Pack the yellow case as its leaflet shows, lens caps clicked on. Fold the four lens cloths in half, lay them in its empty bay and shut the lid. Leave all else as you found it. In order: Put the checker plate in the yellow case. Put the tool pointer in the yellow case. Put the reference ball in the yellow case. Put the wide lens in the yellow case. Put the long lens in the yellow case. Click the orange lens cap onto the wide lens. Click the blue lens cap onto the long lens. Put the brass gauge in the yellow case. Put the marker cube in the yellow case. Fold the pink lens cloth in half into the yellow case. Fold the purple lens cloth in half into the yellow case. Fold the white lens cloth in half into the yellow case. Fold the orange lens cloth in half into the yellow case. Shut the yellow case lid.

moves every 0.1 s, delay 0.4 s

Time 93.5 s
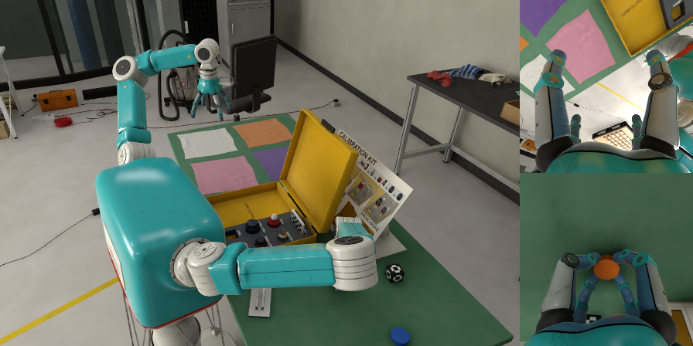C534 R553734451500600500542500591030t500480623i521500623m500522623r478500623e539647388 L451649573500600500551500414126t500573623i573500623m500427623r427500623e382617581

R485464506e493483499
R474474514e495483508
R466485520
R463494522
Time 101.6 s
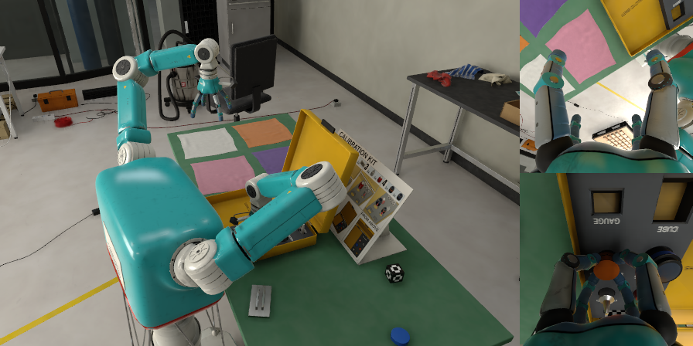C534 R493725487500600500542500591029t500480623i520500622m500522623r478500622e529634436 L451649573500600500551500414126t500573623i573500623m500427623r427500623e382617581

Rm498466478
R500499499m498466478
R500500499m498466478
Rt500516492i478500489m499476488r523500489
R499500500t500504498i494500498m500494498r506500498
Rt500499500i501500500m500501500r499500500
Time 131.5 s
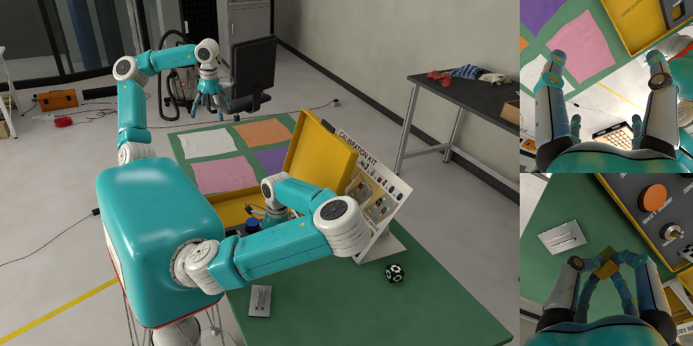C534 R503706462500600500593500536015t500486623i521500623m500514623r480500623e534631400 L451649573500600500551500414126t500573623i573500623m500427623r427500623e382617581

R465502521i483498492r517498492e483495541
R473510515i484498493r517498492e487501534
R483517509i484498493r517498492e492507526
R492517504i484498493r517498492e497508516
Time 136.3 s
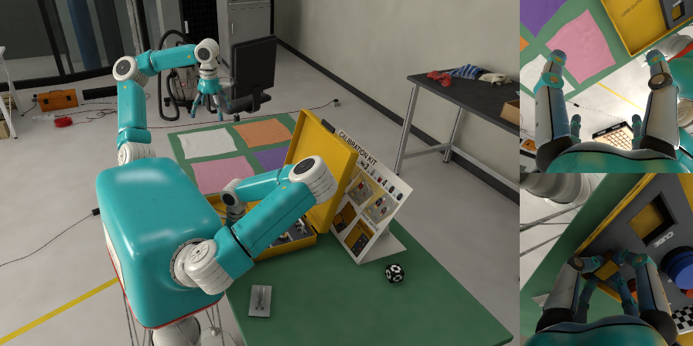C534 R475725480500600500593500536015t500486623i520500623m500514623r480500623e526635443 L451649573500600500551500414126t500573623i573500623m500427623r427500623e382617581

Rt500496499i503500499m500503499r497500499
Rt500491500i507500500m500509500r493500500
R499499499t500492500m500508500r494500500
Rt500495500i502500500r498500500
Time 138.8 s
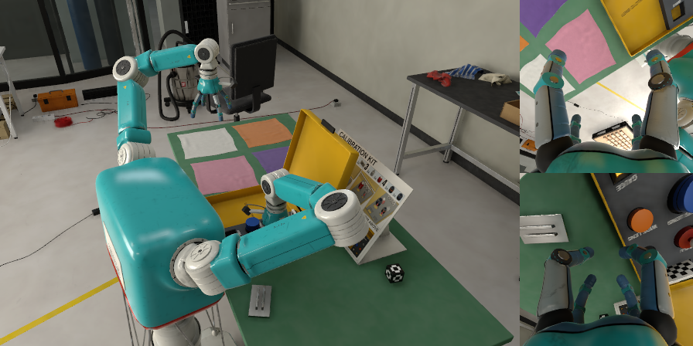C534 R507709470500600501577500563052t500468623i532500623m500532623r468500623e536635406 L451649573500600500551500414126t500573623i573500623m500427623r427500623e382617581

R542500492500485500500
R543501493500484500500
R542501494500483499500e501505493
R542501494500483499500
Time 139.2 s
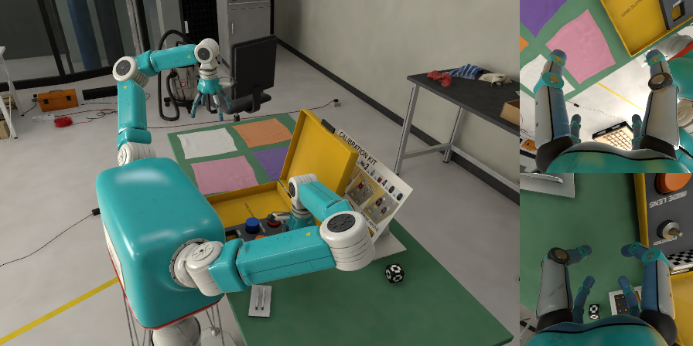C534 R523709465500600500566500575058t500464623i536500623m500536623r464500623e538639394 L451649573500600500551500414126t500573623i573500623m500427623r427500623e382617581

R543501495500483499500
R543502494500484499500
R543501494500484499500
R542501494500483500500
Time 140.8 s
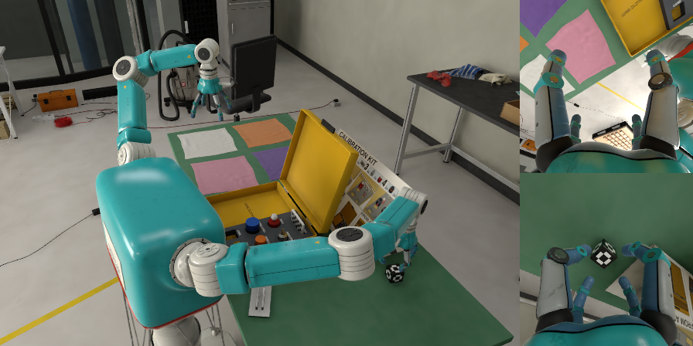C534 R594716456500600500482500598060t500464623i537500623m500537623r463500623e543656404 L451649573500600500551500414126t500573623i573500623m500427623r427500623e382617581

R500501500
R500503500
R500506500500499500500
R500508500t500501500i499500500m500499500r502500500
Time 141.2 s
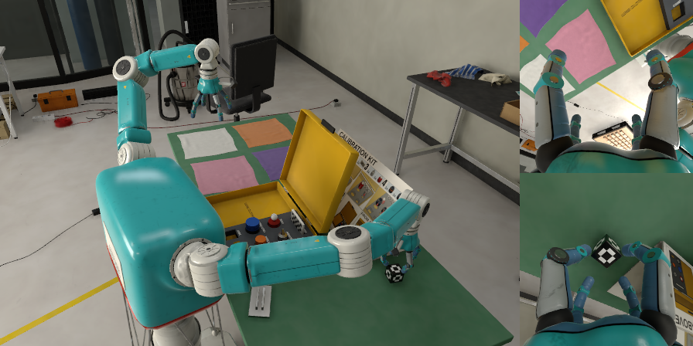C534 R597719458500600500482500598060t500464623i537500623m500537623r463500623e544659408 L451649573500600500551500414126t500573623i573500623m500427623r427500623e382617581

R500511500t500505499i493500499m500493499r507500499
R499513500t500503500i497500500m500497500r504500500
R499512500t500503499i496500499m500496499r504500499
R499510500t500507499i491500498m500491498r509500498
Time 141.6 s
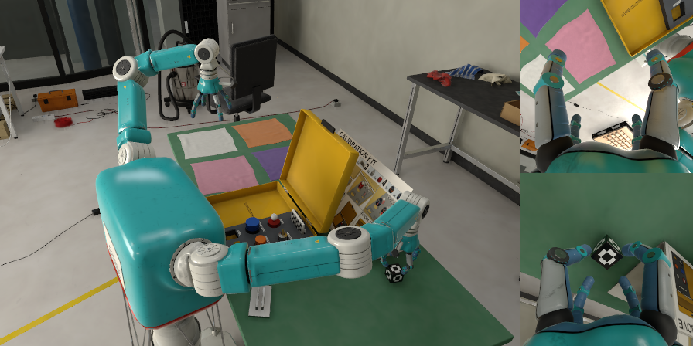C534 R597721458500600500482500598060t500464623i537500623m500537623r463500623e544660408 L451649573500600500551500414126t500573623i573500623m500427623r427500623e382617581

R499507500t500502500i498500500m500497500r503500500
R499504500t500505499i494500499m500493499r507500499
R500501500t500497501i504500501m500504501r496500501
Rm500504501
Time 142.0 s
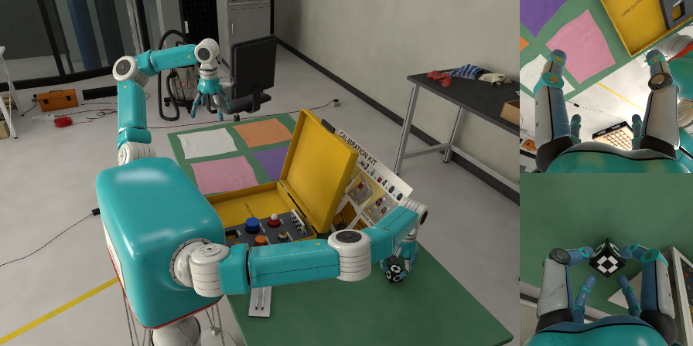C534 R597726458500600500481500598053t500467623i533500623m500533623r467500623e544663409 L451649573500600500551500414126t500573623i573500623m500427623r427500623e382617581

Ri504500501
hold
R499498499t500505500i497500500m500496500r504500500
Ri496500500
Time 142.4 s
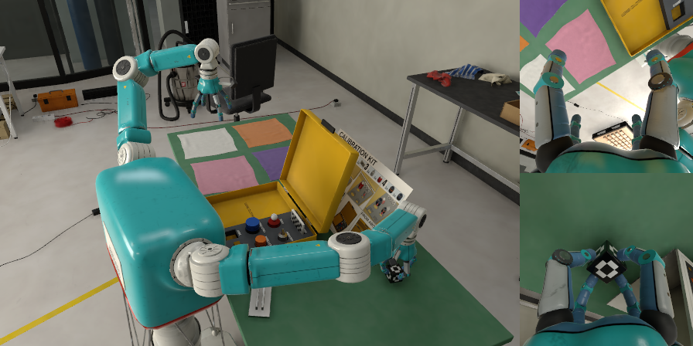C534 R597729458500600500481500598043t500471622i529500622m500527622r473500622e544665409 L451649573500600500551500414126t500573623i573500623m500427623r427500623e382617581

Rt500506500i496500500m500495500r505500500
Rt500505500i496500500m500495500r505500500
Rt500503500i496500500m500495500r504500500
Rt500500499i496500500m500495500r505500500
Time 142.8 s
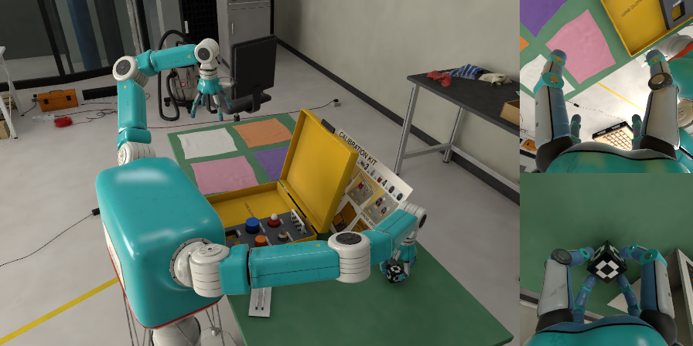C534 R597729458500600500481500598050t500468623i532500623m500532623r469500623e544665409 L451649573500600500551500414126t500573623i573500623m500427623r427500623e382617581

Ri501500500m500501500r505500500
Rt500502500i499500500m500499500r501500500
Rt500507498i492500497m500492497r506500497
Rt500510497i486500495m500486495r511500495
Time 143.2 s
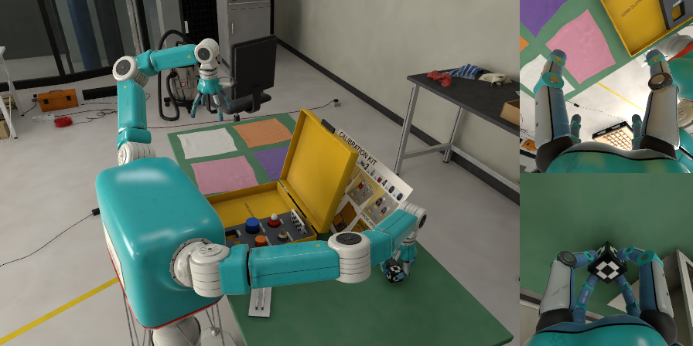C534 R597729458500600500481500598038t500475624i528500623m500526623r475500623e544665409 L451649573500600500551500414126t500573623i573500623m500427623r427500623e382617581

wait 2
R499492499
R498485499
R498476498
R496469497
R491464498500502500500e497478491
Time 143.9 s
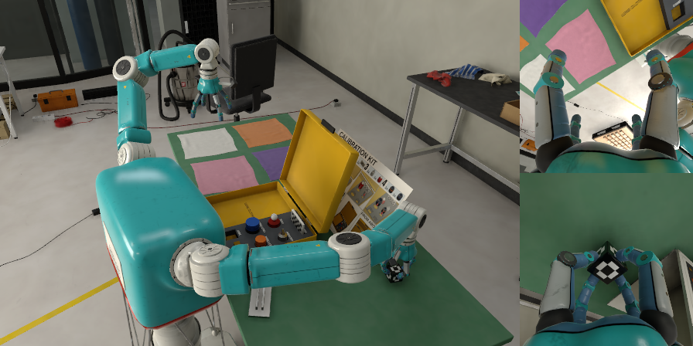C534 R597729458500600500481500598035t500476623i527500623m500524623r478500623e544665409 L451649573500600500551500414126t500573623i573500623m500427623r427500623e382617581

R482464500500504500500t500510496i486500495m500486494r512500495
R470473505500509501500t500511496i485500494m500484493r514500494
R461485509500514501500t500512495i483500493m500483492r515500493
R456493511500516500500
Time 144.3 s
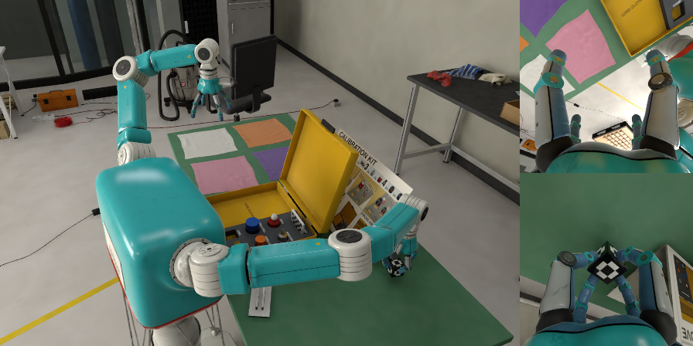C534 R596720457500600500481500598035t500476623i527500623m500524623r478500623e544660407 L451649573500600500551500414126t500573623i573500623m500427623r427500623e382617581

R455495512501516500500i483500494m501483493
R454495512501516500500e496487493
R454495512500517501500
R454495512500516501500
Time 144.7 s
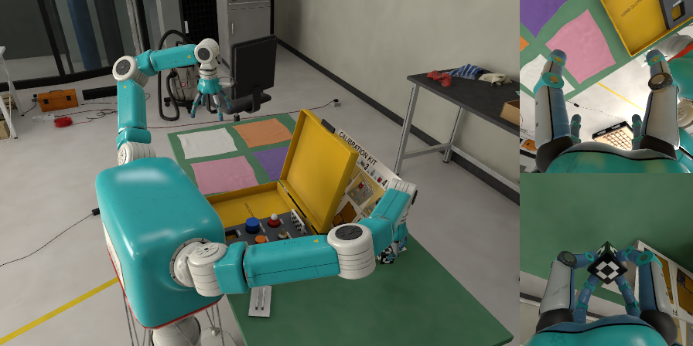C534 R585710459500600500494500600035t500476623i526500623m500524623r478500622e542652401 L451649573500600500551500414126t500573623i573500623m500427623r427500623e382617581

R455495512500516501500
R455495512500516500500
R455495512500516500500
R454496512500516501500e496487510
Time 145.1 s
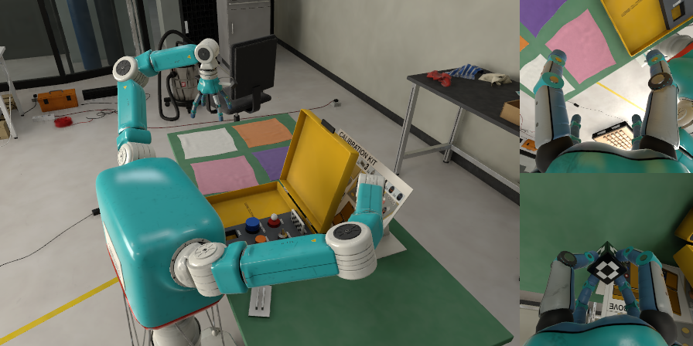C534 R565708465500600500518500598035t500476623i526500623m500524623r478500622e540646397 L451649573500600500551500414126t500573623i573500623m500427623r427500623e382617581

R454495512500516501500e496487513
R455495512500516500500e496488515
R455495512500516500500
R455496512500516501500
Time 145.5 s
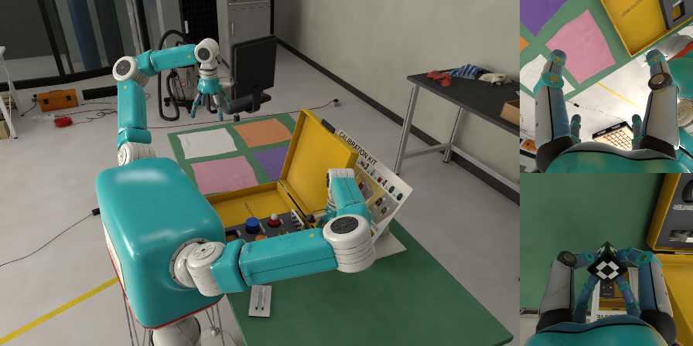C534 R546707470501600500540500592035t500476623i526500623m500524623r478500622e539643399 L451649573500600500551500414126t500573623i573500623m500427623r427500623e382617581

R455496513501515501500
R456497515500513500500
R456497516500512500500
R456498516500511500500e487488532
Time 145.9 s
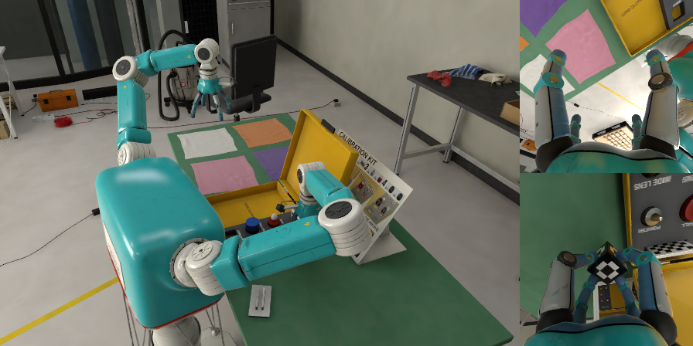C534 R527706476501600500561500580035t500476623i526500623m500524623r478500622e538637405 L451649573500600500551500414126t500573623i573500623m500427623r427500623e382617581

R456498516500511501500e485488533
R457498517500511501500
R456498517500511500500
R456499517501511500500
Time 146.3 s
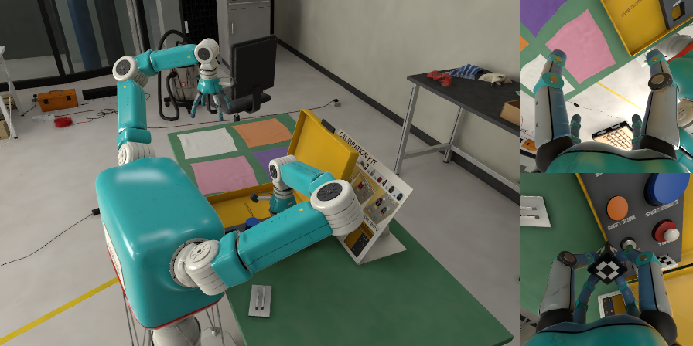C534 R511705481500600500574500568035t500476623i526500623m500524623r478500622e535633417 L451649573500600500551500414126t500573623i573500623m500427623r427500623e382617581

R457499517501511500500
R457501516500511500500i483500493m501483493
R459505515500511500500m501483493e472494532
R472514511500507500500m501483493e480501525
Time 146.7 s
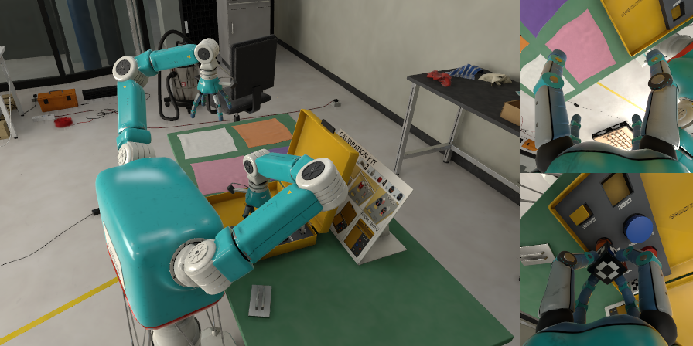C534 R492705489500600500584500554035t500476623i526500623m500524623r478500622e527628432 L451649573500600500551500414126t500573623i573500623m500427623r427500623e382617581

R486522505m501483493e490508518
R495522501m501483493
R499516500501500501500m501483493
R499508499m501483493
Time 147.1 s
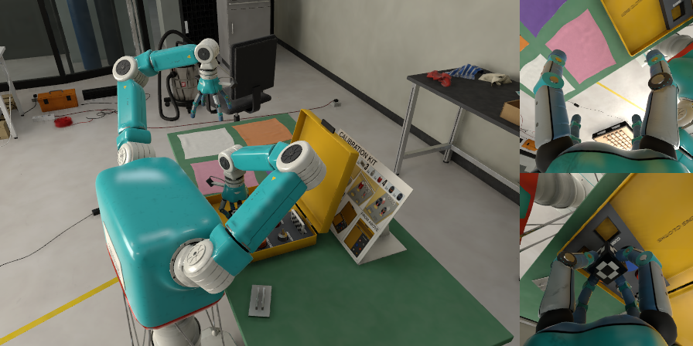C534 R472706497500600500592500538035t500476623i526500623m500524623r478500622e517626447 L451649573500600500551500414126t500573623i573500623m500427623r427500623e382617581

Rm502483493
R500498500m502483493
Rm502483493
Rm502483493
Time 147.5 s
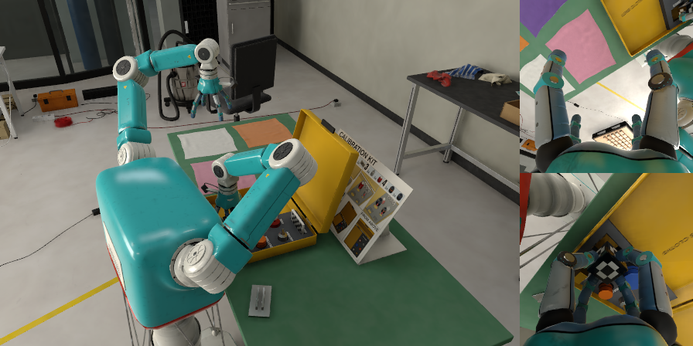C534 R468715499500600500593500536035t500476623i526500623m500524623r478500622e514629453 L451649573500600500551500414126t500573623i573500623m500427623r427500623e382617581

R500501499m502483493
R500503499m502483493
R499504499500501500500m502483493
R499504499m502483493r514500494
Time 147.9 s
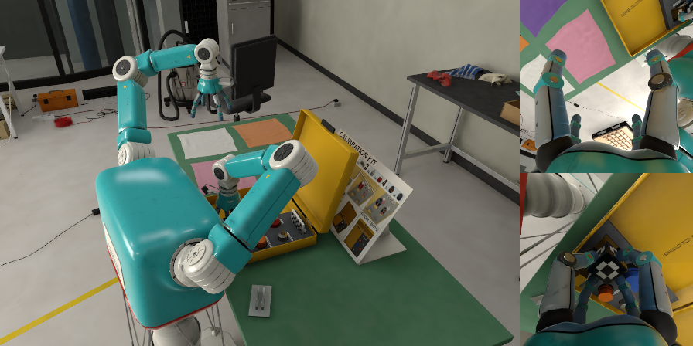C534 R468716499500600500593500536035t500476623i526500623m500524623r478500622e514630453 L451649573500600500551500414126t500573623i573500623m500427623r427500623e382617581

R499504498m502483493
R500504498m502483493
R500504499m502483493
R499504500m502483493
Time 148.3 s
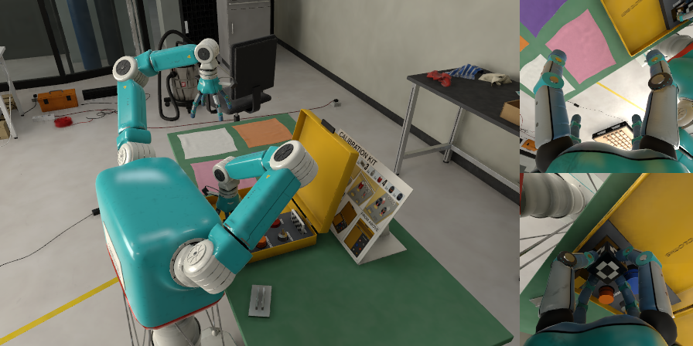C534 R468717498500600500594500535035t500476623i526500623m500524623r478500622e515630453 L451649573500600500551500414126t500573623i573500623m500427623r427500623e382617581

R499503500m502483493
R500503500m502483493
R500503499m502483493
R499504499m502483493
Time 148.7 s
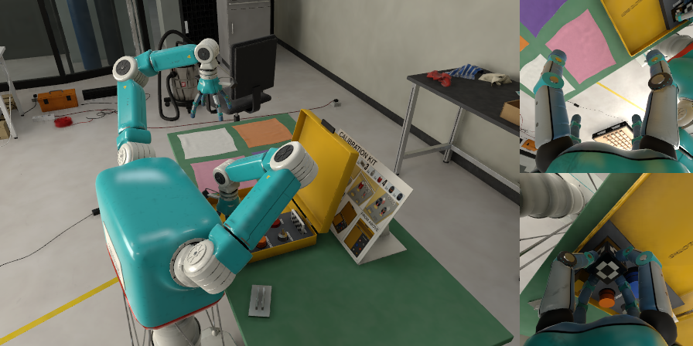C534 R468720498500600500594500535035t500476623i526500623m500524623r478500622e515631454 L451649573500600500551500414126t500573623i573500623m500427623r427500623e382617581

R499504500m502483493
R499503500m502483493
R500502500m502483493
R500502499m502483493
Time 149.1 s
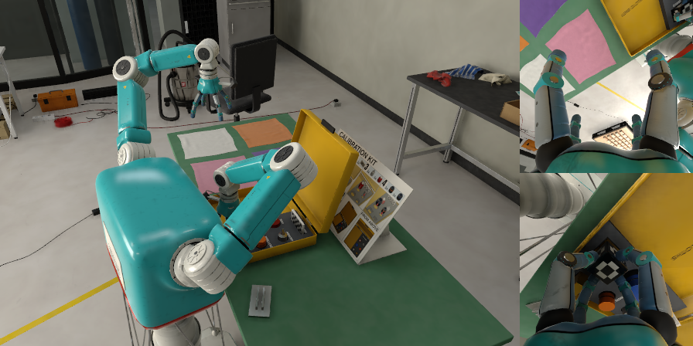C534 R468722498500600500594500535035t500476623i526500623m500524623r478500622e515633455 L451649573500600500551500414126t500573623i573500623m500427623r427500623e382617581

R500502499m502483493
R499502500m502483493
R499502500m502484493
R499501500m502484493
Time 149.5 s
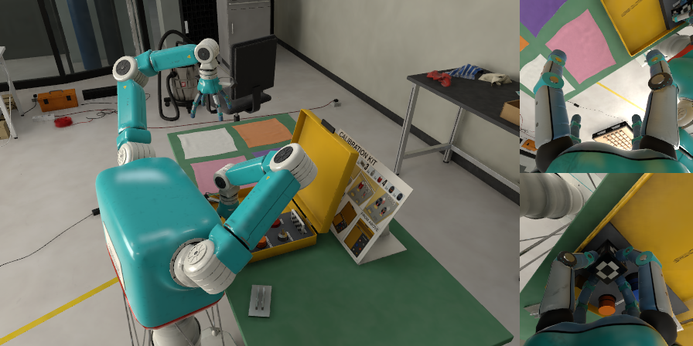C534 R468724498500600500594500535035t500476623i526500623m500524623r478500622e515634456 L451649573500600500551500414126t500573623i573500623m500427623r427500623e382617581

R499500499m502483493
Rm502483493
Rm502484493
R500499500m502484493
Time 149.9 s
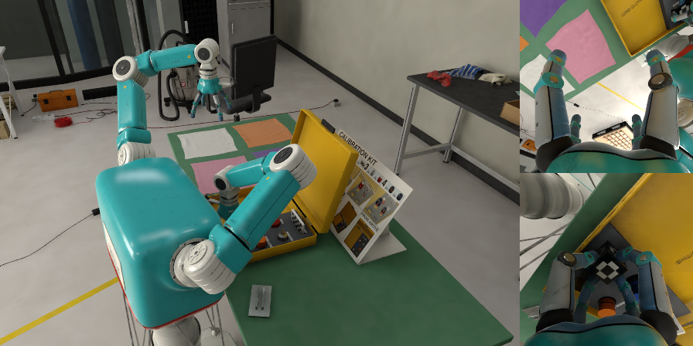C534 R468725498500600500594500535035t500476623i526500623m500524623r478500622e515634456 L451649573500600500551500414126t500573623i573500623m500427623r427500623e382617581

Rm502484493
Rm502484493
Rt500506498i491500497m501491497r507500497
Rt500499500i499500500m500499500r501500500
Rt500498500i501500500m500501500r499500500
Rt500497500i503500500m500503500r498500500
Ri503500500r497500500
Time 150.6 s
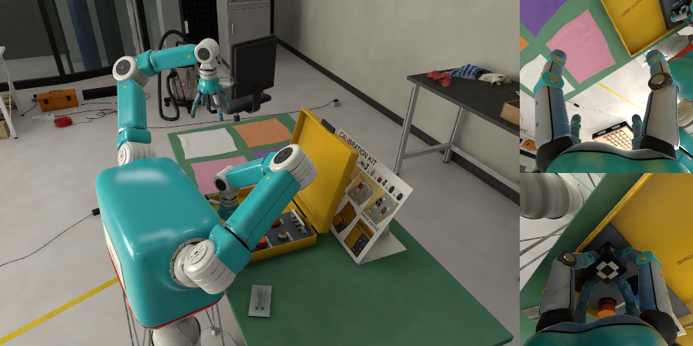C534 R468726498500600500594500535035t500476623i526500623m500524623r478500622e515635456 L451649573500600500551500414126t500573623i573500623m500427623r427500623e382617581

Rt500498500m500502500
Ri500500499r497500500
Ri499500500m500501500r497500500
Rm500501500
Rm500501500
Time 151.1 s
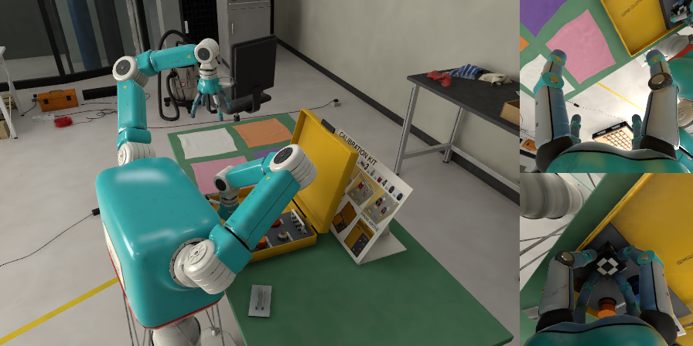C534 R468726498500600500594500535040t500473623i529500623m500527623r476500623e515635456 L451649573500600500551500414126t500573623i573500623m500427623r427500623e382617581

Rr499500500
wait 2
R500493500 L500502498t500497501i496500502m500504502r504500502
R500487500 L502505496t500492503i488500504m500512504r512500504
R500480500 L503509493t500497501i497500501m500503501r503500501
R502475500t500498500i502500500m500502500r498500500e499486491 L504513491t500492502i487500503m500513503r513500503
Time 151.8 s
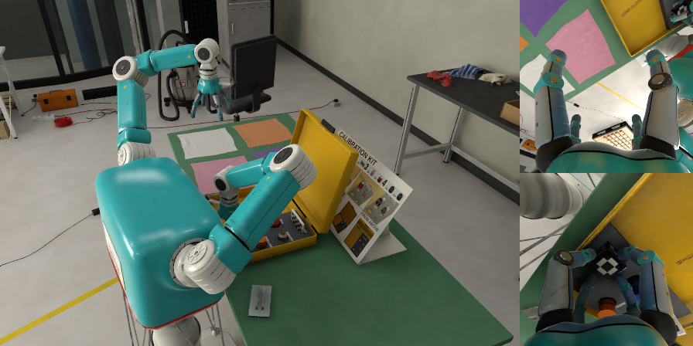C534 R468726498500600500594500535044t500471623i529500623m500529623r471500623e515635456 L451649573500600500551500414126t500573623i573500623m500427623r427500623e382617581

R506473499501497500500 L506517486499497500500t500501498i503500497m500497497r497500497
R510475497502492500500t500496500i504500500m500504500r496500500 L508521481498493500500t500500498i502500497m500498497r498500497
R513480496503487500500 L510522478497489499500t500500498i504500497m500496497r496500497e509505505
R514486496503484500500t500496500i503500500m500504500r496500500 L511521477496487499500t500496499i499500499m500501499r501500499e510506506
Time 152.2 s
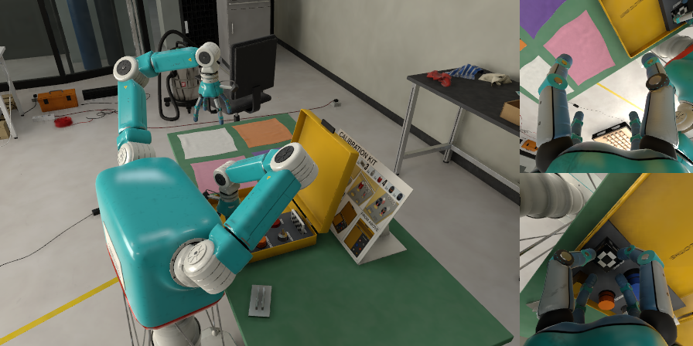C534 R468720498500600500594500535044t500471623i529500623m500529623r471500623e515633454 L452652571500600500551500414120t500568625i566500626m500434626r434500626e383617581

R515490496504483500500t500497500i503500500m500504500r496500500 L510522476496485498500t500496500i496500500m500504500r504500500
R517492495504482500500t500496500i504500500m500504500r496500500 L510521474496485498500t500493501i490500502m500510502r510500502
R518492494504482501500t500496500i504500500m500504500r496500500 L510521473496485499500t500484502i477500502m500523502r523500502
R518492495504482501500i504500500m500503500r497500500 L511522475495485499500t500498499i497500499m500503499r503500499
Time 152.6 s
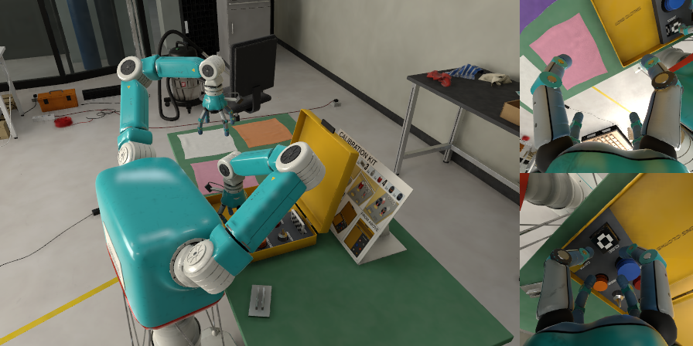C534 R473710497499600504588499548052t500467623i533500623m500532623r468500623e518628447 L456662563501600497561497421118t500565623i566500623m500434623r434500623e385617582

R517492495505482501500t500496500i504500500m500504500r496500500 L511522476495485499500t500502499i502500498m500498498r498500498
R517492495505483500500i504500500m500504500r496500500 L510521475496485499500t500504499i506500498m500494498r494500498e514493495
R517491495504483500500t500496500i505500500m500505500r495500500 L510521474496485498500e515492493
R518492495504482500500t500497500 L510521474496485498500t500494500i489500500m500511500r511500500
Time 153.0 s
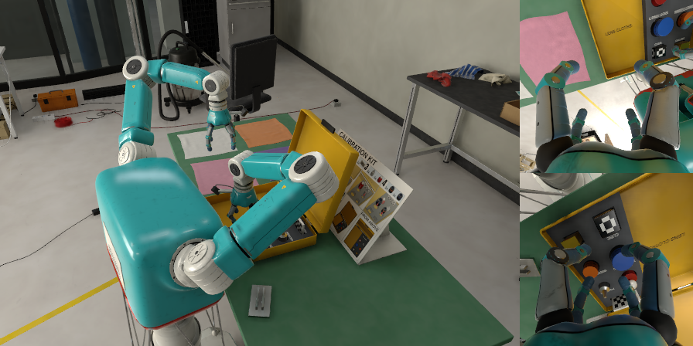C534 R481707495497600509572496569061t500463623i537500623m500537623r463500623e525630439 L461672551503600492577492436091t500553625i551500625m500449625r449500625e390617583

R518492495504482501500t500496500i505500500m500504500r496500500 L510522475496485499500t500496500i498500500m500502500r502500500
R518492495504482501500t500496500m500504500r496500500 L510522475496485499500t500492500i493500500m500507500r507500500
R518492495504482501500t500495500i505500500m500505500r495500500 L510521475495485498500t500498500i501500500m500499500r499500500
R517492495505483500500e507506480 L510520475495485498500t500498500i494500500m500506500r506500500
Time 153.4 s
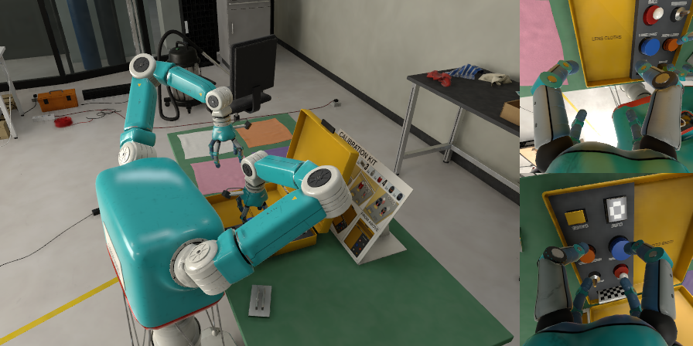C534 R488704493493599514552491585069t500459623i541500623m500541623r459500623e531633429 L465681540508599487589487456099t500557624i556500623m500444623r444500623e397615580

R515493496504485500500t500496500i504500500m500504500r496500500 L509518478496487499500t500493500i485500499m500515499r515500499
R512493496503487500500t500497500i503500500m500503500r497500500 L507515481497489499500t500500499i498500500m500502500r502500500
R509495497502490500500 L505511487498492499500t500501500i505500500m500495500r495500500
R506496498502493500500 L503507491498494499500t500503500e510494490
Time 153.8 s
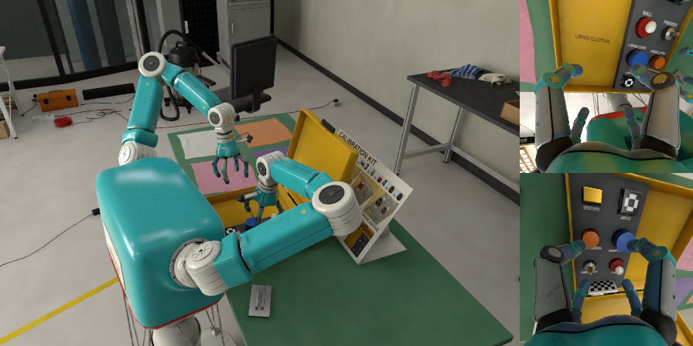C534 R495701492488598517531487594077t500455623i545500623m500545623r455500623e536638419 L469690531512598483595484475087t500550624i550500623m500450623r450500623e406612577

Rm500501500r499500500 L501503495e506496493
R500498499500499500500 L500500498500499500500e502499497
hold
hold
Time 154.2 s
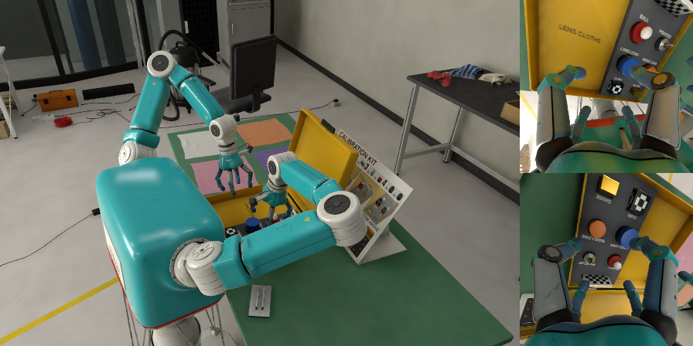C534 R501699490484597520511482598085t500451623i549500623m500549623r451500623e538640413 L473698523516597481598482493083t500550623i547500624m500453624r453500624e414610572

L499498499
hold
B500500502
B500500506
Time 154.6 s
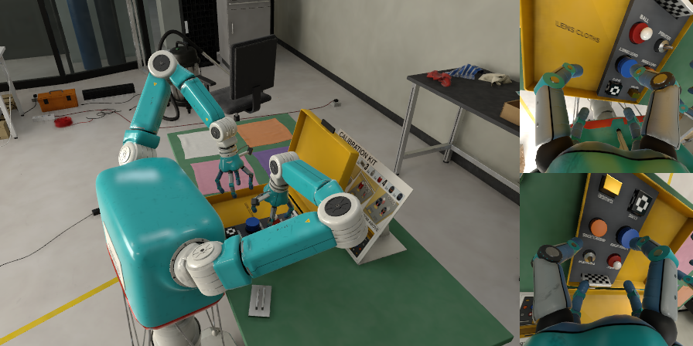C534 R501699490483597520509482598086t500450623i549500623m500549623r451500623e538641413 L473699522517597480598482495086t500550623i550500623m500450623r450500623e415609570

B500500514
B500500523
B500501531
R499499500 L499499500 B500502537
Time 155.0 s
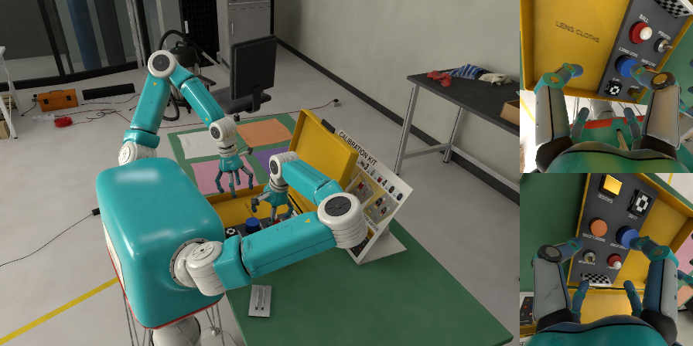C534 R501699490483597520509482598086t500450623i549500623m500549623r451500623e538640413 L473698522517597480598482495086t500550623i550500623m500450623r450500623e415608570

B500503543
R500499501 B500504549
B500506553
L499499500 B500508558
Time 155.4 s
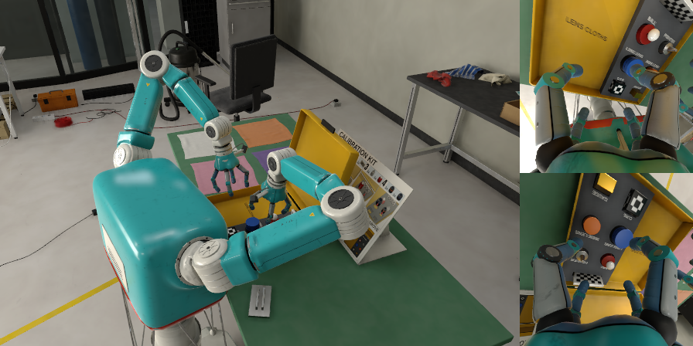C534 R499698495482597518502482598086t500450623i549500623m500549623r451500623e541640419 L469698525518597482598482502086t500550623i550500623m500450623r450500623e409608569

R499499500 B500509564
R499499500 B501511569
B501513574
B502516576
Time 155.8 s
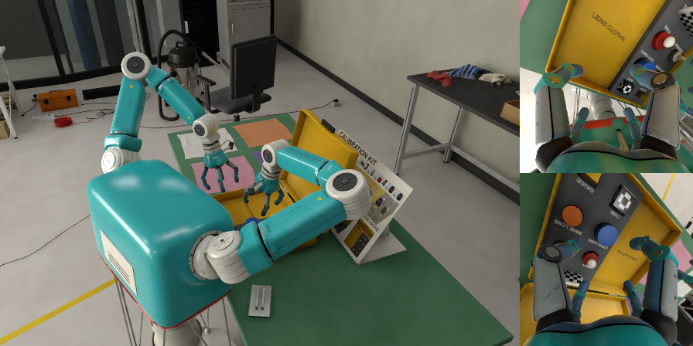C534 R494699505479597515487482597086t500450623i549500623m500549623r451500623e546641436 L459698530521597485597482516086t500550623i550500623m500450623r450500623e394609566

B503518579
B503520578
L499499501 B503523574
R500499499 B503525575
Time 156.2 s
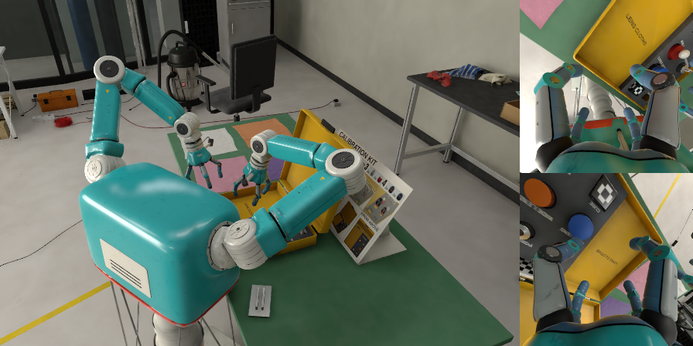C534 R483699518477597511467482593086t500450623i549500623m500549623r451500623e549641460 L444699535523597489592482536086t500550623i550500623m500450623r450500623e374609557

B503528574
B502531572
B502533571
B501536567
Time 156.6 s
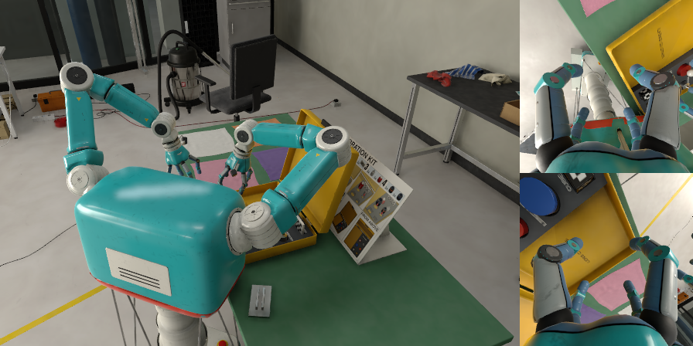C534 R470699530475597505447482583086t500450623i549500623m500549623r451500623e547641492 L428699538525597495581482556086t500550623i550500623m500450623r450500623e353609541

B501539561
B501542558
B501545554
B500547547
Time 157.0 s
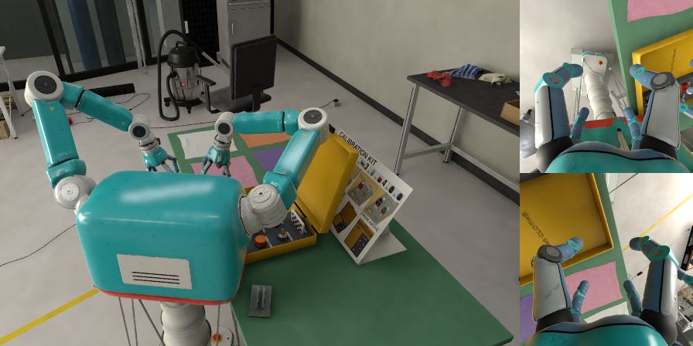C534 R452699541474597499428482567086t500450623i549500623m500549623r451500623e536641524 L410698538526597501564482575086t500550623i550500623m500450623r450500623e336609522

B499550542
B499552536
B499554530
B498556524
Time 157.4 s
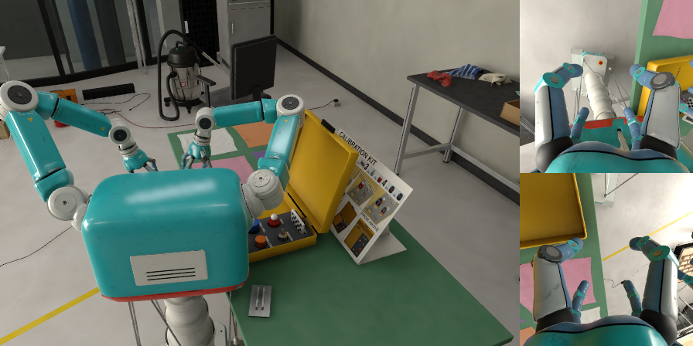C534 R432699548475597492413482546086t500450623i549500623m500549623r451500623e520641549 L392699534525597508543482588086t500550623i550500623m500450623r450500623e326609502

B497558518
B497559514
B496560514
B496561508
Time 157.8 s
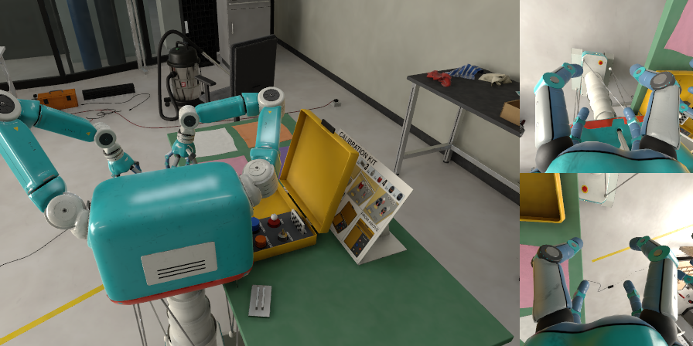C534 R419699550477597488407482532086t500450623i549500623m500549623r451500623e504641567 L381699530523597512528482594086t500550623i550500623m500450623r450500623e321609486

B496561511
hold
hold
hold
